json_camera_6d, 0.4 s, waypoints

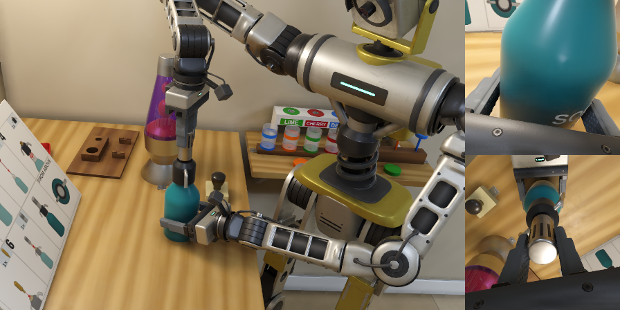R -99 -37 938, -11 85 52, -35 46 -82, 30. L -132 138 1052, -86 -14 49, 50 -40 76, 81. Base. Camera 728, 11 -85 -52
{"right": {"position": [-0.099, -0.037, 0.938], "rotation": [0.929, 0.272, -0.250, -0.353, 0.457, -0.816], "gripper": 0.030}, "left": {"position": [-0.132, 0.138, 1.052], "rotation": [-0.091, -0.905, -0.415, 0.505, -0.401, 0.764], "gripper": 0.081}, "base": [0.000, 0.000, 0.000]}

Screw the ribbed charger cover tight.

{"right": {"position": [-0.099, -0.037, 0.938], "rotation": [0.268, 0.526, -0.807, -0.957, 0.050, -0.285], "gripper": 0.020}, "left": {"position": [-0.132, 0.138, 1.052], "rotation": [-0.092, -0.906, -0.414, 0.504, -0.401, 0.765], "gripper": 0.070}, "base": [0.000, 0.000, 0.000]}
